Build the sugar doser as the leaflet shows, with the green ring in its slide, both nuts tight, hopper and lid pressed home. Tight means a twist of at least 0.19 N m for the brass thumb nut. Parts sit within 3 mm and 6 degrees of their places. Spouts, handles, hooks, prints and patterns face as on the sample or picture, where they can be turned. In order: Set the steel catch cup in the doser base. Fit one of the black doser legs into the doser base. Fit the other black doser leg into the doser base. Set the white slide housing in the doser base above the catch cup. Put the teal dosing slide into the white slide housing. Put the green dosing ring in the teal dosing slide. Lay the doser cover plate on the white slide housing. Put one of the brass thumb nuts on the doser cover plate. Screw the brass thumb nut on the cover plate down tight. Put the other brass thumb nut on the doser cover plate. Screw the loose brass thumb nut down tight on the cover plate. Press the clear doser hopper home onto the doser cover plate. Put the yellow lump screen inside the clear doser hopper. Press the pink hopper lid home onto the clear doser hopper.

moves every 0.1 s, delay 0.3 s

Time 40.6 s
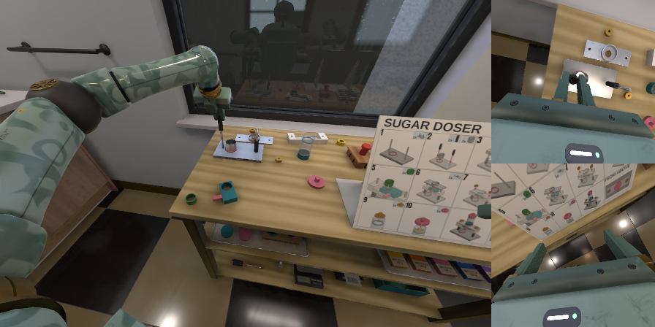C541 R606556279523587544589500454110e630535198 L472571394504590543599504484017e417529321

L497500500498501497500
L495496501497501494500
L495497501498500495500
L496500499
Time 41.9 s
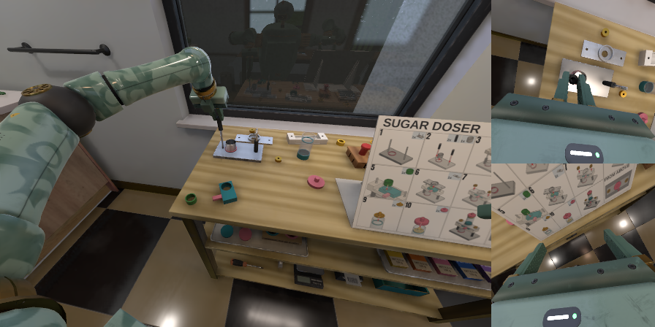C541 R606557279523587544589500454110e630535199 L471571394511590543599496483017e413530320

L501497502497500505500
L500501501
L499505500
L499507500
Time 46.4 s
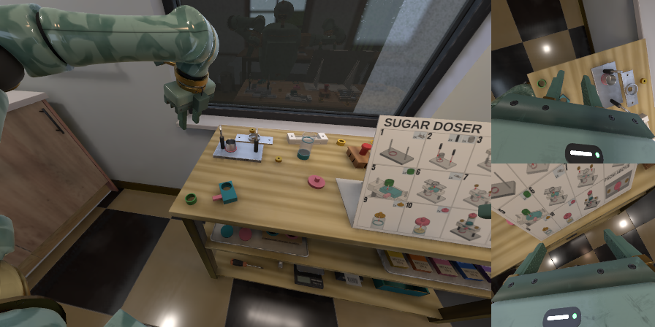C541 R606556279523587544589500454110e630535198 L455556357466590526562500579034e408506311

hold
B501499498
B504497495
B507496492
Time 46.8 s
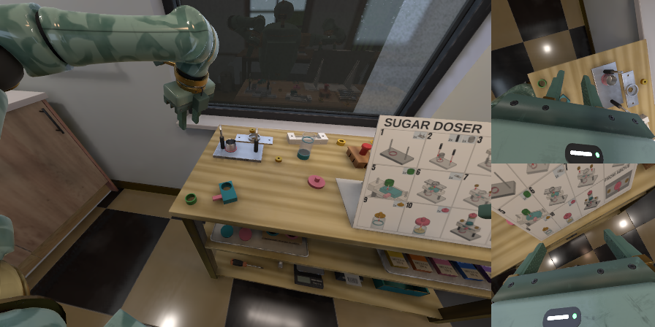C541 R606556279523587544589500454110e630535198 L455557357466591526561501579034e408506311

B510494489
B512492486
B514490483
B516489480
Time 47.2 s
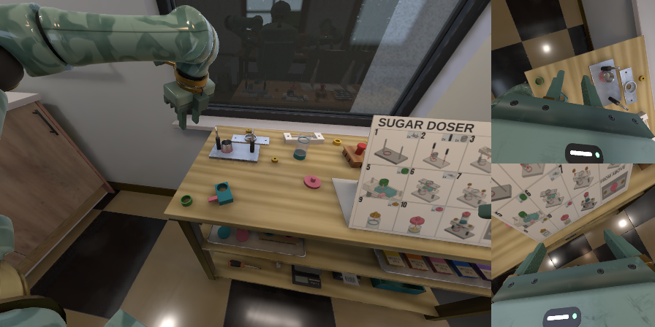C541 R606556279523587544589500454110e630535199 L455557357466591526561501579034e407506310

B518488478
B520486477
B522485475
B523484473
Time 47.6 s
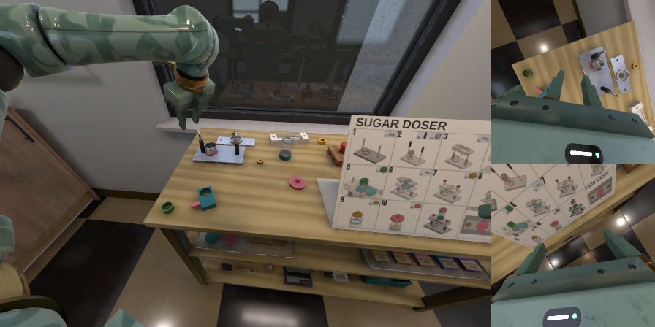C541 R606556279523587544589500454110e629535199 L455557357466591526561501579034e406506309

B524484471
B524484471
B524483471
B524483471
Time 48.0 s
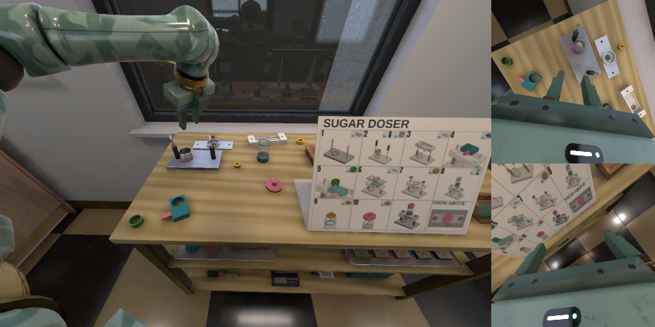C541 R606556279523587544589500454110e629535199 L455557357466591526561501579034e406506309

B524483471
B523484472
B522485474
B520486475
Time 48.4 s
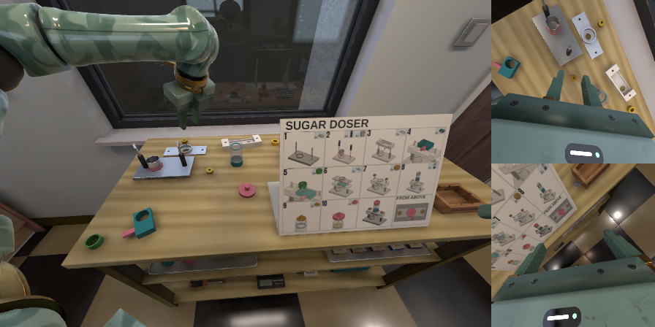C541 R606556279523587544589500454110e629535199 L455557357466590526561501579034e406506309

B519487477
B517488479
B516489482
B513491485
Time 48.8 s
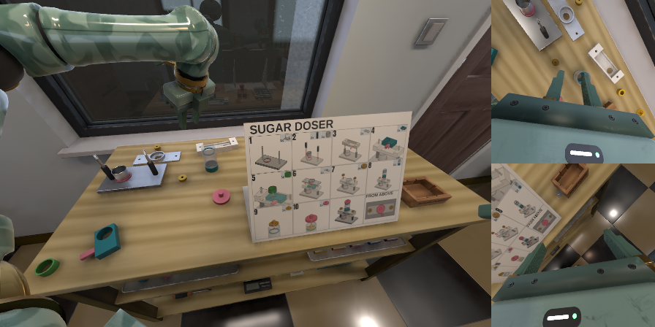C541 R606556279523587544589500454110e629535199 L455557357466591526561501579034e406506309

B511493487
B508495490
B505497494
B502498497
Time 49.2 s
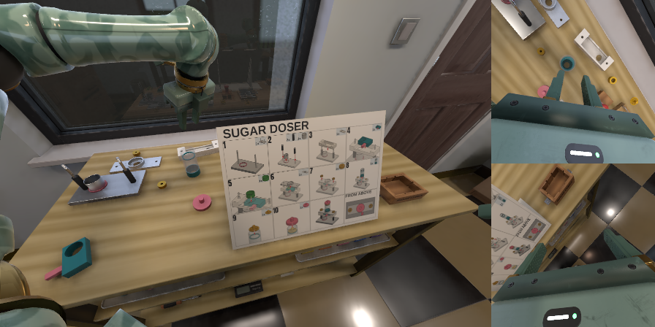C541 R606556279523587544589500454110e629535199 L455557357466591526561501579034e407506310

hold
hold
hold
L496506507499494498540
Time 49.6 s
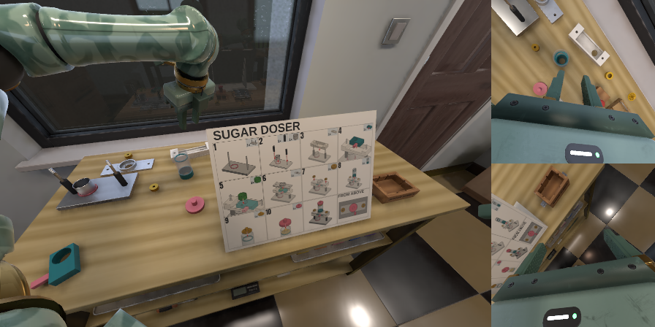C541 R606556279523587544589500454110e630535198 L455557357466591526561501579034e408506311

L491512515498487495540
L486516525497481492531
L483519533497476490500
L482521536497474489500
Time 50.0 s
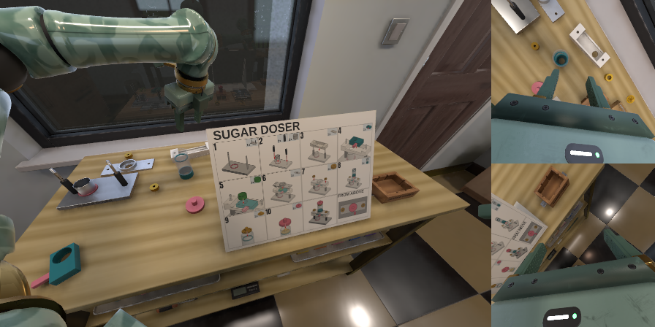C541 R606556279523587544589500454110e630535199 L454558359467591523556500583067e408506311

L481522537497472488500
L483525535498471488500
L486530530500472488500
L490534524501472488500
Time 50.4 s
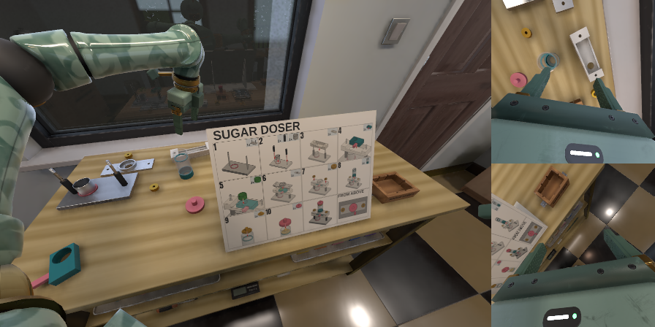C541 R606556279523587544589500454110e630535198 L446567373475597507523499597083e410513315

L493536518501473489500
L496533512502478491500
L498526506502484493500
L499514502501491496500
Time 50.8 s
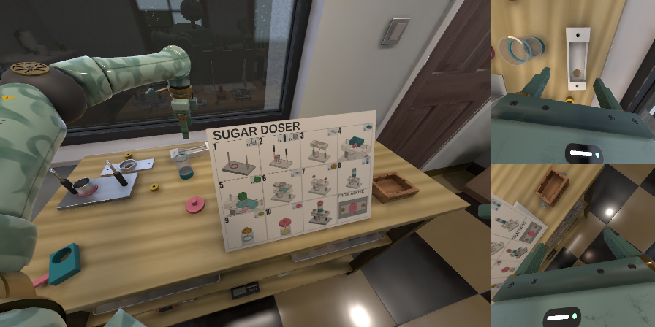C541 R606556279523587544589500454110e630535198 L441581385492600499480500598083e415522319

hold
hold
hold
L499507500501501500500
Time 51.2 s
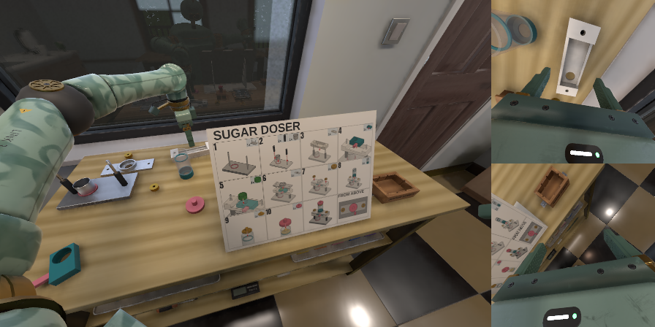C541 R606556279523587544589500454110e630535198 L440591387500600499460501592083e414529320

L499515500
L499521500500501500500
L499523500500502500500e501508500
L499522500e501507500
